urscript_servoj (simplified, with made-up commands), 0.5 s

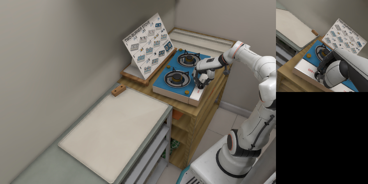R joints 42 -12 124 25 67 -104, 452 -166 101, 3 2 -100, 92 38 4, 12, tips 20 48 176, 34 81 178, 9 82 178, -14 61 79, -31 59 72. Torso joints 353. Base. Camera -77 595 942, 60 -36 -71, -58 -81 -8
servoj([0.7340, -0.2028, 2.1660, 0.4315, 1.1681, -1.8073])
rq_move(232)
set_thumb([0.020, 0.048, 0.176])
set_index([0.034, 0.081, 0.178])
set_middle([0.009, 0.082, 0.178])
set_ring([-0.014, 0.061, 0.079])
set_little([-0.031, 0.059, 0.072])
set_torso([0.353])
set_base([0.000, 0.000, 0.0000])

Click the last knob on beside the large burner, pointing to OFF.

servoj([0.7340, -0.2026, 2.1661, 0.4302, 1.1684, -1.8068])
rq_move(216)
set_thumb([0.021, 0.045, 0.176])
set_index([0.034, 0.087, 0.178])
set_middle([0.009, 0.087, 0.178])
set_ring([-0.014, 0.057, 0.088])
set_little([-0.030, 0.056, 0.079])
